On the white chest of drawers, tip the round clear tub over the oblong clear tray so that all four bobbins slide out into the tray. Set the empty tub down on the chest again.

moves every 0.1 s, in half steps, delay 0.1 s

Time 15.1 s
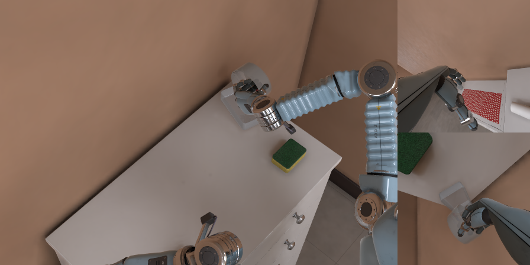C556 R553840529552500585442574535002t517575625i525594626m506594626r489591622l472596606e614773479 L472791359500600500600500502108t516477626i525345627m506345627r489344622l472344603e540780299

R497506495517500482500
R498508494517500482500
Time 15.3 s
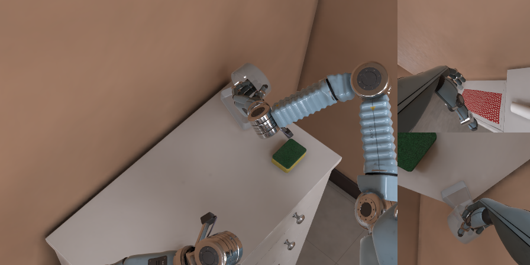C556 R553841528552491585447575540002t517575625i525594626m506594626r489591622l472596606e611777481 L472791359500600500600500502108t516477626i525345627m506345627r489344622l472344603e540780299

R497508495517500482500
R498506497517500482500l499498499
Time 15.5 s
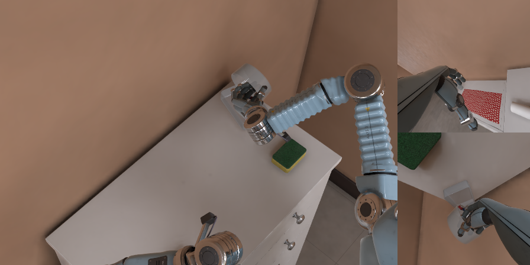C556 R552841528551483584453576544002t517575625i525594626m506594626r489591622l472596606e608781483 L472791359500600500600500502108t516477626i525345627m506345627r489344622l472344603e540780299

R498506497516500484500
R498506497513500487500r500498499 L502500499
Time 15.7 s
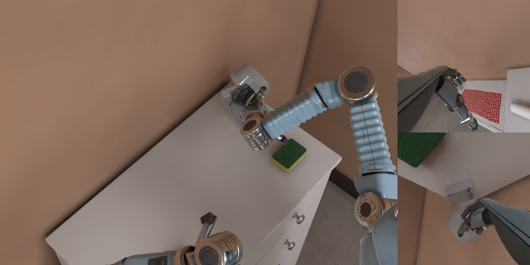C556 R552842527549474583457576549003t516575625i525594626m506594626r489591622l472595605e605785484 L472791359500600500600500502108t516477626i525345627m506345627r489344622l472344603e540780299

R501504497509500489500l500498500
R501502497509500492500r500499499
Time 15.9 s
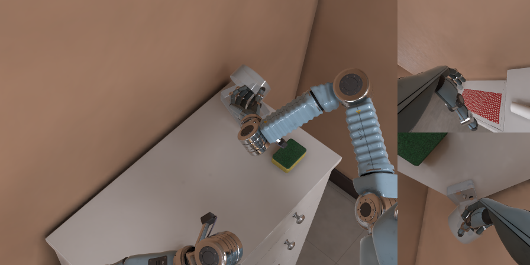C556 R552842527548469582461576552003t517575625i525594626m506594626r489590622l472595605e604787484 L472791359500600500600500502108t516477626i525345627m506345627r489344622l472344603e540780299

R501502497506500494500
hold
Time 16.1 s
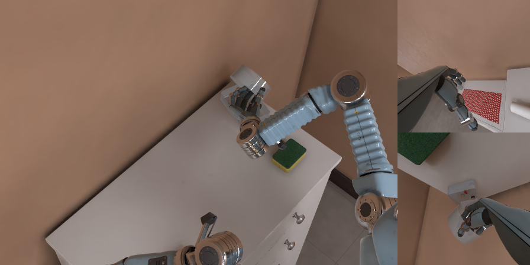C556 R552842527548466581462576554003t517575625i525594626m506594626r489590621l472595605e603789484 L472791359500600500600500502108t516477626i525345627m506345627r489344622l472344603e540780299

R500500500
hold
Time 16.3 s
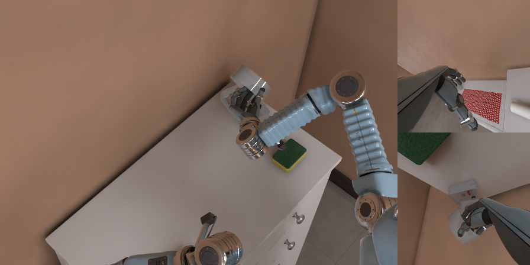C556 R552842527547466581463576554003t517575625i525594626m506594626r489590621l472595606e603789485 L472791359500600500600500502108t516477626i525345627m506345627r489344622l472344603e540780299

hold
hold
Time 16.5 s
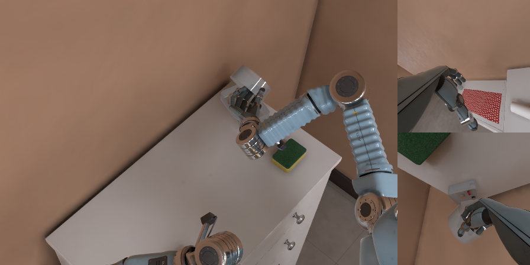C556 R552842527547466581463576554003t517575625i525594626m506594626r489590621l472595606e603789485 L472791359500600500600500502108t516477626i525345627m506345627r489344622l472344603e540780299

hold
hold
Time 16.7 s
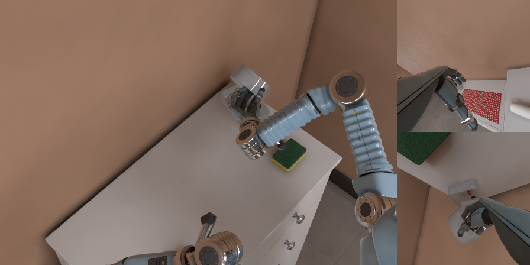C556 R552842527547466581463576553003t517575625i525594626m506594626r489590621l472595606e603789485 L472791359500600500600500502108t516477626i525345627m506345627r489344622l472344603e540780299

hold
Ri499495498
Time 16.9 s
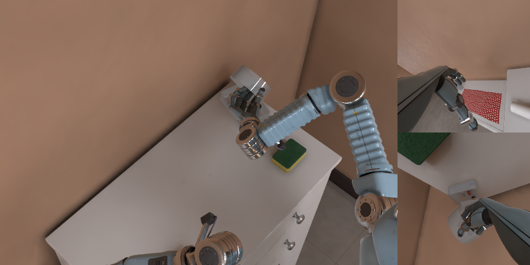C556 R552842527547466581463576553003t517575625i525594626m506594626r489590621l472595606e603789485 L472791359500600500600500502108t516477626i525345627m506345627r489344622l472344603e540780299

Rt499506499
R497494495496498505500
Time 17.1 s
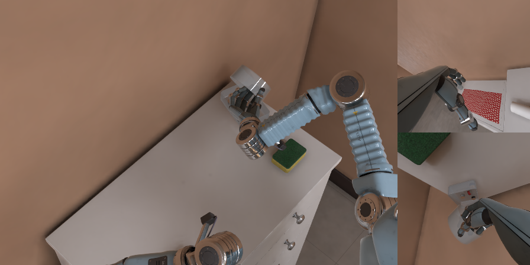C556 R552842527547466581463576553003t517575625i524594626m506594626r489590621l472595606e603789485 L472791359500600500600500502108t516477626i525345627m506345627r489344622l472344603e540780299

R493490490491498508500t499506498
R486486483484500513500
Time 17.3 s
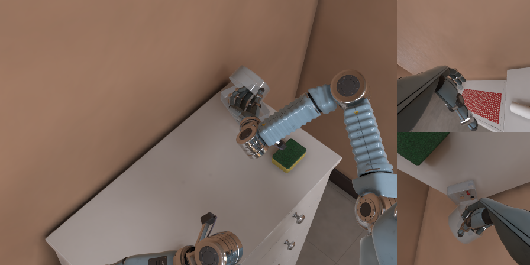C556 R551841526548470583460576551003t516575626i524594626m506594626r489590621l472595606e604787484 L472791359500600500600500502108t516477626i525345627m506345627r489344622l472344603e540780299

R476482475479500519500
R464478464473498525500
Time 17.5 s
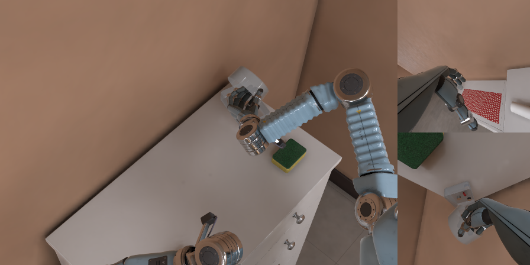C556 R548840523549480585455577544003t516575625i524594626m506594626r489590621l472595606e605785484 L472791359500600500600500502108t516477626i525345627m506345627r489344622l472344603e540780299

R455476453468498528500
R442476442465500530500
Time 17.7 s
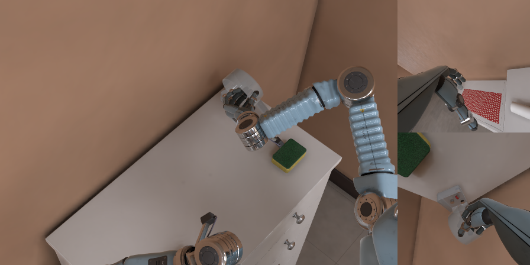C556 R543839519550496587446577535003t516575625i524594626m506594626r489590621l472595606e606782483 L472791359500600500600500502108t516477626i525345627m506345627r489344622l472344603e540780299

R434476436463500532500
R426480429463498532500
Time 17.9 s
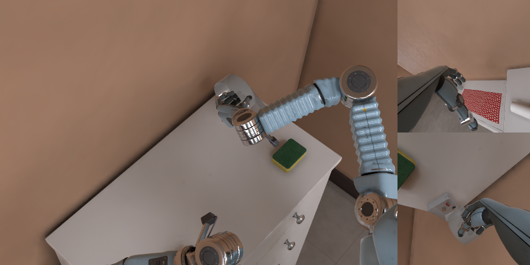C556 R536837512549514586437574524003t516575625i524594626m506594626r489590621l472595606e604783483 L472791359500600500600500502108t516477626i525345627m506345627r489344622l472344603e540780299

R423484424464498533500l499499500
R421488421466498532500
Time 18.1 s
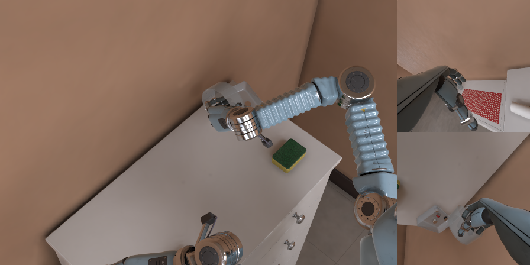C556 R527836503546531583428568514003t516575625i524594626m506594626r489590621l472595606e602784483 L472791359500600500600500503108t516477626i525345627m506345627r489344622l472344603e540780299

R421490421467498529500
R421494421468498528500t500506499e457522497
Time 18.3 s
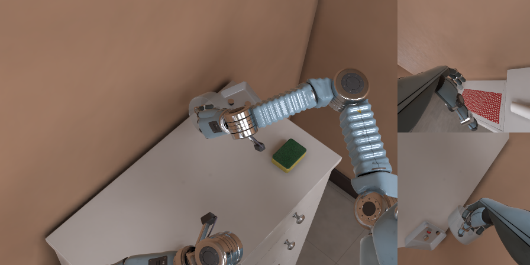C556 R518836494541547578421561505003t516575625i524594626m506594626r489590621l472595606e597788483 L472791359500600500600500503108t516477626i525345627m506345627r489344622l472344603e540780299

R421496421470498527500
R422500422470498527500
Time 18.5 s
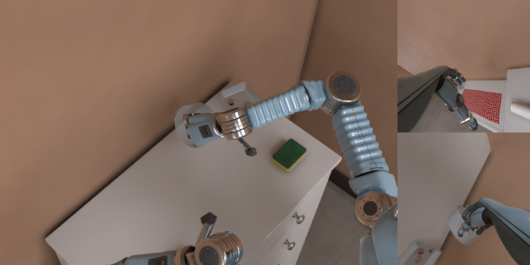C556 R509836485535559572415553498003t516575625i524594626m506594626r489590621l472595606e592790483 L472791359500600500600500503108t516477626i525345627m506345627r489344622l472344603e540780299

R420504423470498527500
R423508424470498527500
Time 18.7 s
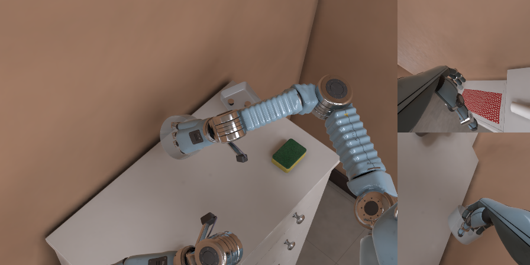C556 R500837476529570565410544492003t516575625i524594626m506594626r489590621l472595606e587794482 L472791359500600500600500503108t516477626i525345627m506345627r489344622l472344603e540780299

R423510424469498530500
R424516426468498531500
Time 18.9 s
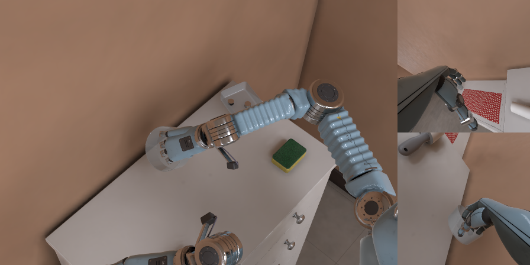C556 R491838467520580556406533487003t516575625i524594626m506594626r489590621l472595606e583797481 L472791359500600500600500503108t516477626i525345627m506345627r489344622l472344603e540780299

R425522427467498529500
R426530429467498529500
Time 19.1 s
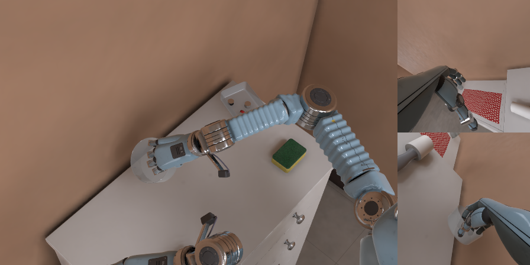C556 R482841459511588545404521483003t516575625i524594626m506594626r489590621l472595606e579802480 L472791359500600500600500502108t516477626i525345627m506345627r489344622l472344603e540780299

R430536431466498532500
R437546438464498533500
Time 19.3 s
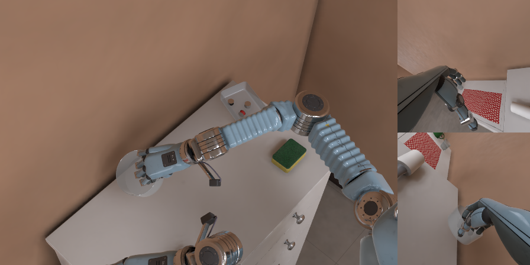C556 R474845450501594534402507481003t516575625i524594626m506594626r489590621l472595606e576807478 L472791359500600500600500502108t516477626i525345627m506345627r489344622l472344603e540780299

R445554446464498533500
R455562458469498530500
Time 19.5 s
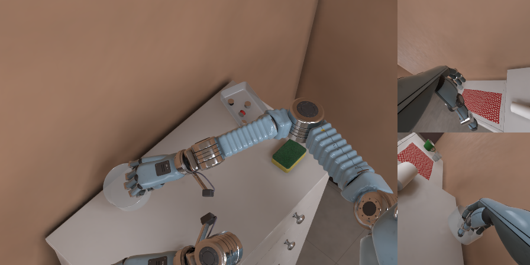C556 R467850444489597520402493480003t516575625i524594626m506594626r489590621l472595606e575815477 L472791359500600500600500502108t516477626i525345627m506345627r489344622l472344603e540780299

R466566467476500525500
R478564478483500518500
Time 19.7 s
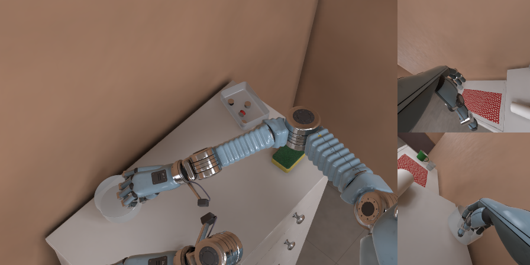C556 R462857439480597511403482482003t516575625i524594626m506594626r489590621l472595606e575822476 L472791359500600500600500502108t516477626i525345627m506345627r489344622l472344603e540780299

R488556486489498509500
R494544494
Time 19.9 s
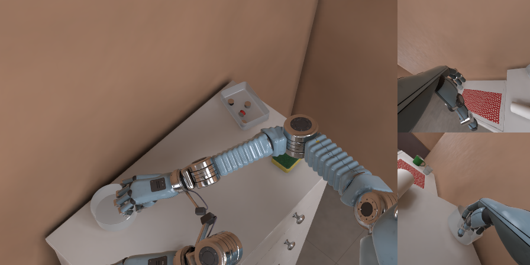C556 R460863438476597506404478482003t516575625i524594626m506594626r489590621l472595606e575828475 L472791359500600500600500502108t516477626i525345627m506345627r489344622l472344603e540780299

R498532497
R500522500
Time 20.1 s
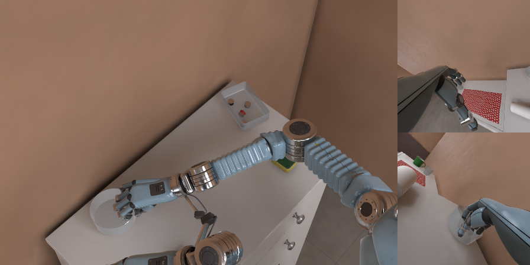C556 R460867437476597506404477482003t516575625i524594626m506594626r489590621l472595606e575830474 L472791359500600500600500502108t516477626i525345627m506345627r489344622l472344603e540780299

R502514499
R502508499
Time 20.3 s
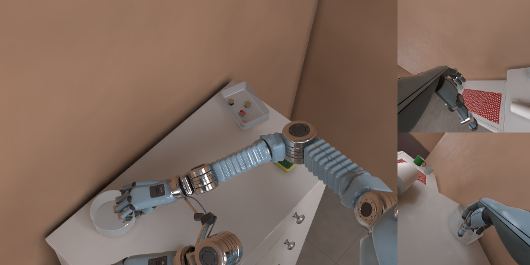C556 R460869437476597506404477482003t516575625i524594626m506594626r489590621l472595606e575831474 L472791359500600500600500502108t516477626i525345627m506345627r489344622l472344603e540780299

hold
R501502502500502500500
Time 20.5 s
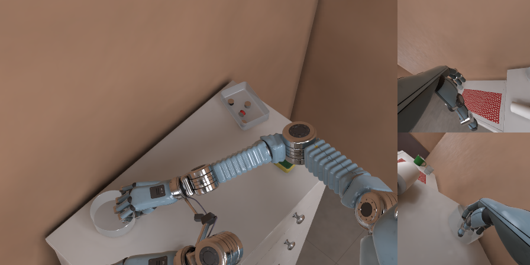C556 R460869437475597507404477482003t516575625i524594626m506594626r489590621l472595606e575831474 L473791359500600500600500502108t516477626i525345627m506345627r489344622l472344603e540780299

hold
hold
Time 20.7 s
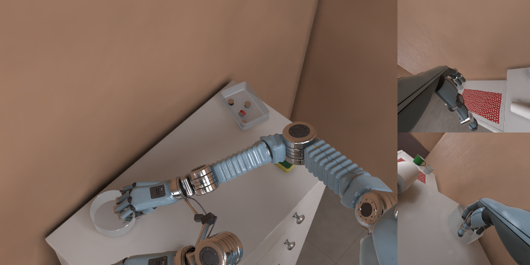C556 R460869437475597507404477482003t516575625i524594626m506594626r489590621l472595606e575832474 L472791359500600500600500502108t516477626i525345627m506345627r489344622l472344603e540780299

Rt500506500i499496499l500499500
Rt500502501i500499500
Rt500499500i500501500m500501500r500501500l500501500
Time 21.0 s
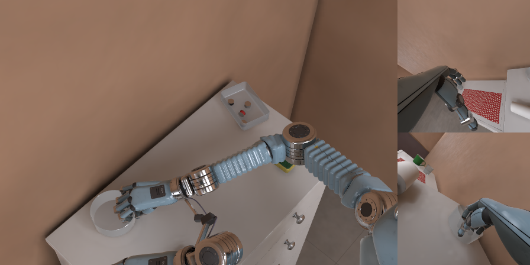C556 R460869437475597507404477482003t516575626i524595626m506594626r489590621l472595606e575832474 L472791359500600500600500503108t516477626i525345627m506345627r489344622l472344603e540780299

R500504500t500497499i500503500m500504500r500503500l500504500
Rt500496500i500505500m500506500r500505500
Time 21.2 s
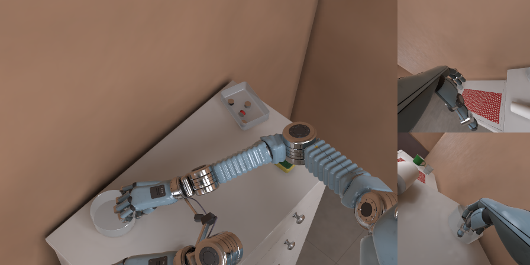C556 R460869437475597507404477482005t516574626i524596627m506595626r489591621l472595606e575832473 L472791359500600500600500502108t516477626i525345627m506345627r489344622l472344603e540780299

Rt500489501i501515501m500514501r500515501l499517500
Rt500491501i500514501m500513501l499517500
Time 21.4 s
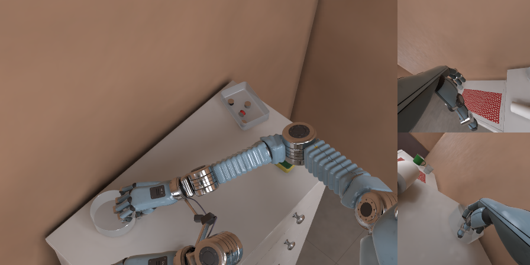C556 R460869437476597507404477482012t516571626i524599627m506599626r489595621l472599606e575832473 L472791359500600500600500502108t516477626i525345627m506345627r489344622l472344603e540780299

Rt500496500i500509500r500512501l501513500
R502496499t500498500i500507500m500508500r500512500l501509500
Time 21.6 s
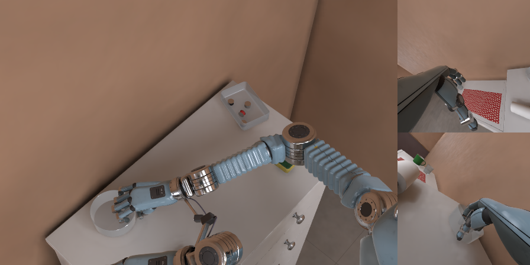C556 R460869437476597507404477482029t516564627i525610628m506609627r489605622l471613606e575832473 L472791359500600500600500502108t516477626i525345627m506345627r489344622l472344603e540780299

R502484499t500498500i500505500m500506500r500510500
R503470501i500504500r500507500l500504500
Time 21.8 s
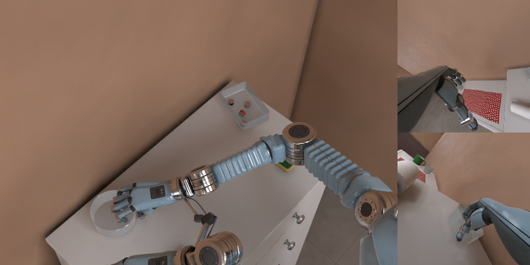C556 R460869437476597507404477482033t516564627i525613627m506613627r489612622l473617606e575831474 L472791359500600500600500502108t516477626i525345627m506345627r489344622l472344603e540780299

R507452500e504464514
R513440501t500496501i500504500m500504500r500504500l500504500
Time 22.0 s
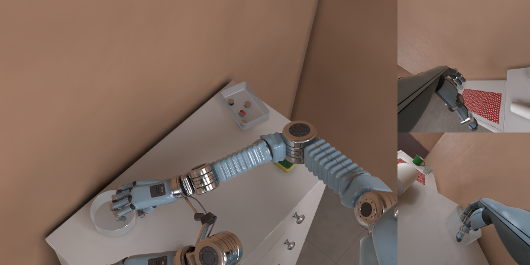C556 R460865437476597507404477482036t516563627i525616627m506616627r489616622l473619606e576828475 L472791359500600500600500502108t516477626i525345627m506345627r489344622l472344603e540780299

R522430504l500503500
R532424508t500497500
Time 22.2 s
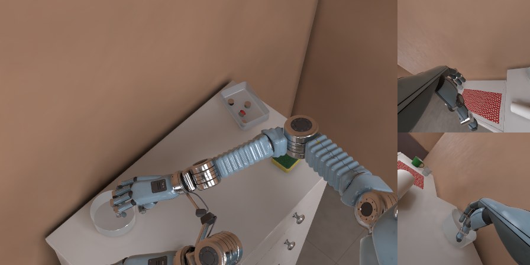C556 R462858438475597507404477483040t516561627i525618627m506618627r489618622l473622606e577823477 L472791359500600500600500502108t516477626i525345627m506345627r489344622l472344603e540780299

R542426508
R547432509
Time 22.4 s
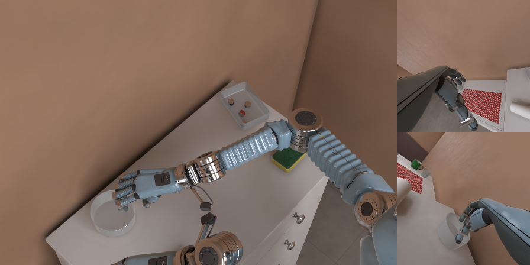C556 R466849439475597507404477482044t516559627i525619627m506619627r489620622l473622606e580817480 L472791359500600500600500502108t516477626i525345627m506345627r489344622l472344603e540780299

R545446511
R540458509
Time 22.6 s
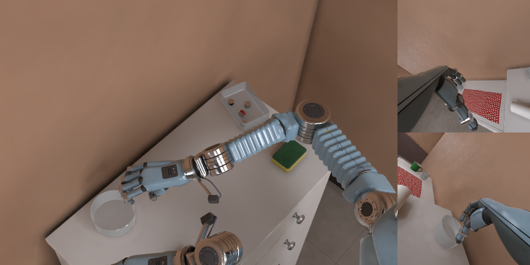C556 R471842440475597507404477483043t516559627i525619627m506619627r489620622l473622606e585812482 L472791359500600500600500502108t516477626i525345627m506345627r489344622l472344603e540780299

R531472506
R522480504
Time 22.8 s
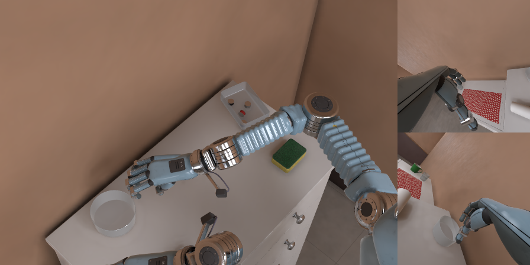C556 R475838441475597507404477483043t516560627i525619627m506619627r489620622l473622606e588808483 L472791359500600500600500502108t516477626i525345627m506345627r489344622l472344603e540780299

R511490502
hold
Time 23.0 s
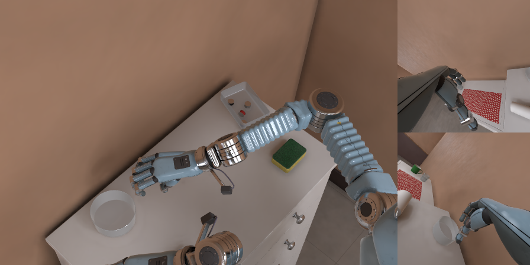C556 R477837441475597507404477482043t516560627i525619627m506619627r489620622l473622606e589806484 L472791359500600500600500502108t516477626i525345627m506345627r489344622l472344603e540780299

hold
hold
R502498499
